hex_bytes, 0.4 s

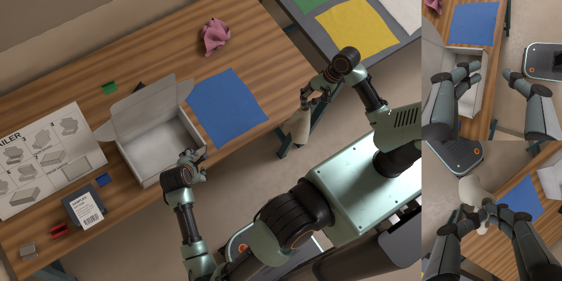R 420 1426 727, -32 94 -16, -95 -31 3, 0, tips 0 -16 144, 12 -2 144, -12 1 147. L 43 1424 493, 29 82 50, 61 25 -75, 34, tips 0 26 146, 12 -25 147, -12 -25 147. Base. Camera 2476, 6 93 37, 100 -6 0

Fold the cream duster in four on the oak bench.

8928E27DC75F8AD56EFFF80080080080080080080080080084D83086B7DA962790BAF800800800800800800800800800800800800
